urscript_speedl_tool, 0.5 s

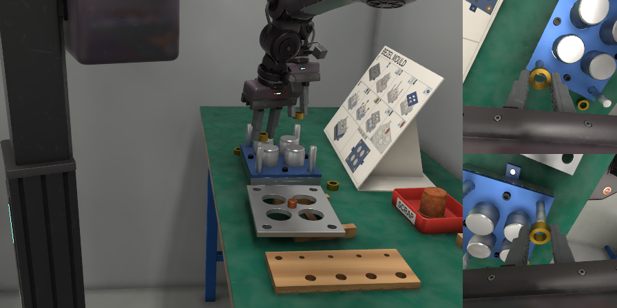R 82 358 1066, -10 98 17, -88 0 -48, 26. L 179 358 1246, 9 98 -18, -88 -1 -47, 26. Base. Camera 488, 1 36 93, 100 -4 0

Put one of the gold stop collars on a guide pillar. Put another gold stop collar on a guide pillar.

speedl(in_tool([0.000, 0.001, 0.010, 0.00, 0.00, 0.00]), a=5) # right
rq_move(203) # right
speedl(in_tool([0.001, 0.001, 0.009, 0.01, 0.00, -0.01]), a=5) # left
rq_move(202) # left
set_base([0.000, 0.000, 0.000])
